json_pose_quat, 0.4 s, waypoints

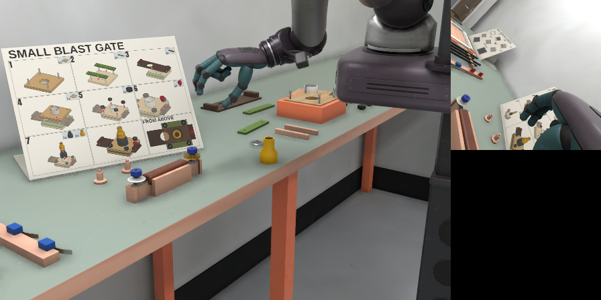R 404 164 182, 49 22 -84, 64 56 52, 50, tips 15 14 124, 24 79 125, 6 79 125, -10 40 66, -21 39 59. Base. Camera -133 1173 448, 43 -84 -32, -89 -45 0
{"arm": {"position": [0.404, 0.164, 0.182], "rotation": [0.181, 0.415, 0.865, 0.215], "gripper": 0.050, "thumb": [0.015, 0.014, 0.124], "index": [0.024, 0.079, 0.125], "middle": [0.006, 0.079, 0.125], "ring": [-0.010, 0.040, 0.066], "little": [-0.021, 0.039, 0.059]}, "base": [0.000, 0.000, 0.000]}

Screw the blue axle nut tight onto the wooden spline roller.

{"arm": {"position": [0.401, 0.163, 0.187], "rotation": [0.191, 0.398, 0.867, 0.231], "gripper": 0.051, "middle": [0.007, 0.080, 0.125]}}
